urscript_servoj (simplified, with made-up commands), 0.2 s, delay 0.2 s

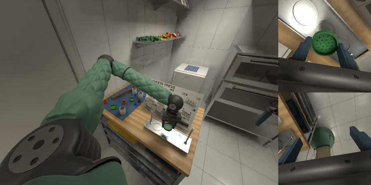R joints 92 53 -81 119 -84 98 -114, 670 -214 1200, 0 0 -100, 0 -100 0, 110. L joints 98 51 -113 133 -98 74 116, 548 175 997, 0 0 -100, 57 -82 0, 59. Torso joints 766. Base. Head 42 34. Camera 129 60 1543, 61 55 -57, 67 -74 -1
right: servoj([1.6144, 0.9219, -1.4212, 2.0684, -1.4652, 1.7164, -1.9847])
right: rq_move(0)
left: servoj([1.7123, 0.8950, -1.9793, 2.3203, -1.7154, 1.2941, 2.0303])
left: rq_move(119)
set_torso([0.766])
set_base([0.000, 0.000, 0.0000])
set_head([0.7329, 0.5970])

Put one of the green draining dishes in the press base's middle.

left: servoj([1.6812, 0.8917, -1.9897, 2.3130, -1.7574, 1.2790, 2.0386])
left: rq_move(128)
set_base([0.000, 0.000, 0.0004])
